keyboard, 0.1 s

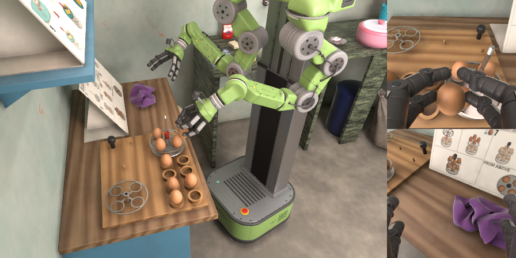R -162 721 1318, -57 55 -61, -73 0 69, 126, tips 18 -74 147, 18 74 147, -18 74 147, -18 -74 147. L -53 726 898, -80 57 -19, -22 0 97, 6, tips 18 14 143, 18 -8 141, -18 -25 146, -18 25 146. Base. Camera 884, -1 63 77, 100 1 0

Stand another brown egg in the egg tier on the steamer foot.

L> r1 w13 q2 x1
